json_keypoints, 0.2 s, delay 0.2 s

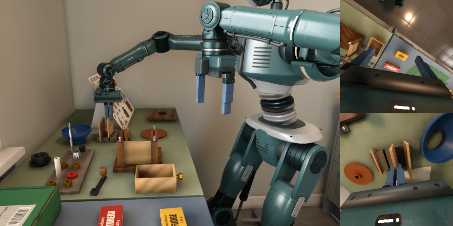R 539 -394 102, 0 1 -100, 94 -35 0, 5. L 378 174 281, 0 0 -100, 0 100 0, 110. Base. Camera 735 728 444, -38 -88 -28, -92 40 0
{"right": {"points": [539.0, -394.4, 222.2, 527.6, -389.2, 102.3, 550.8, -397.9, 102.2]}, "left": {"points": [378.2, 174.3, 401.3, 378.4, 239.3, 281.3, 378.4, 109.3, 281.3]}, "base": [0.0, 0.0, 0.000]}

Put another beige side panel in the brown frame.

{"right": {"points": [539.0, -368.0, 282.7, 529.8, -363.7, 162.7, 548.6, -370.8, 162.7]}, "base": [-0.2, 0.2, 0.000]}
